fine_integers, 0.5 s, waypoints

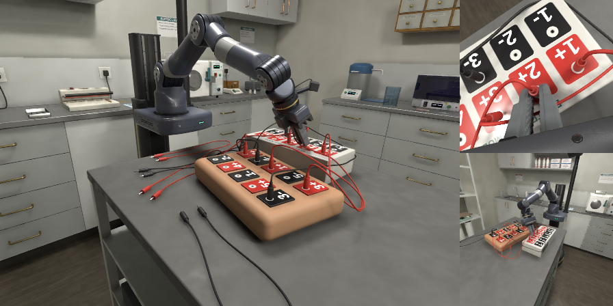R 745 48 950, 18 50 -85, 95 -32 1, 10. Base. Camera 1148 -602 1170, -70 63 -34, 66 75 2
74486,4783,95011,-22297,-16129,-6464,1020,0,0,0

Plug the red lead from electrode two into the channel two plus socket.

74363,4784,93251,-22307,-16145,-6428,47,-6,-1,0
